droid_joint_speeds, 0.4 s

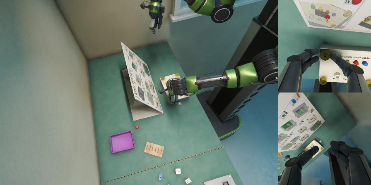R joints 31 -6 129 40 -105 123, 393 -331 347, 0 0 -100, -74 -68 0, 29, tips 0 -24 145, 12 23 146, -12 23 147. L joints -27 8 64 41 -66 93, 430 -32 65, -1 2 -100, -17 -99 -2, 28, tips 0 23 146, 12 -22 147, -12 -22 146. Torso joints 833. Base. Camera 724 365 926, -13 -51 -85, -92 38 -9

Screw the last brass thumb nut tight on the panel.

[0.00, 0.00, 0.00, 0.00, 0.00, 0.00, 0.77, 0.000, 0.000, 0.000, 0.000, 0.000, 0.000, 0.000, 0.000, 0.000, -0.22, -0.20, 0.23, -0.96, 0.91, 2.13, 0.87, 0.000, -0.014, 0.000, 0.000, 0.012, 0.000, 0.000, 0.021, 0.000, 0.000, 0.000, 0.000, 0.000]
